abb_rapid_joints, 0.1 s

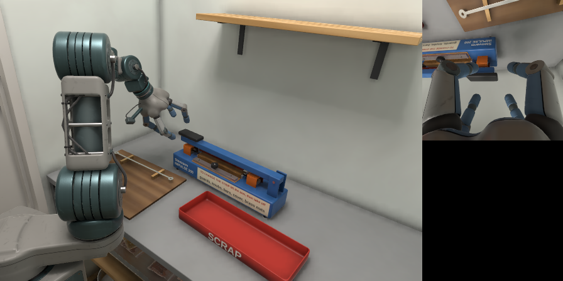R joints 39 -86 12 102 42 37 -22, 616 79 181, 59 -15 -80, 69 61 40, 87, tips 0 -52 158, 54 0 158, 0 54 158, -53 0 158. Torso joints 587. Base. Camera -69 -572 587, 74 51 -44, 60 -80 6
MoveAbsJ [39.1,-86.1,12.1,102.3,41.6,37.1,-22.2], vmax, fine, tool0;
g_MoveTo 86.8;
Set_thumb [0.0,-52.2,157.8];
Set_index [53.6,0.0,157.9];
Set_middle [0.0,53.5,157.9];
Set_ring [-53.2,0.0,157.9];
Set_torso [587.0];
Set_base [0.0,0.0,0.0];

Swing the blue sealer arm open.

MoveAbsJ [37.8,-91.6,14.6,107.8,48.3,26.4,-16.0], vmax, fine, tool0;
g_MoveTo 84.4;
Set_thumb [0.0,-51.1,157.8];
Set_index [52.7,0.0,157.4];
Set_middle [0.0,52.6,157.4];
Set_ring [-52.3,0.0,157.3];
